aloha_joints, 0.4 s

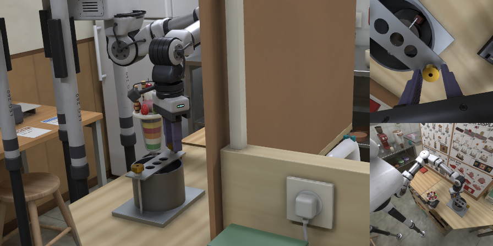R joints -4 109 96 108 74 79 -151, 547 -366 128, 1 0 -100, -75 66 0, 33. Torso joints 667. Base. Camera 1065 -1463 551, -39 87 -29, 92 39 -6
[-0.067, 1.901, 1.674, 1.884, 1.290, 1.382, -2.629, 0.30, 0.667, 0.000, 0.000, 0.000]

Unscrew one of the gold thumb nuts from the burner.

[-0.073, 1.819, 1.614, 1.885, 1.352, 1.460, -1.774, 0.30, 0.668, 0.000, 0.000, 0.000]
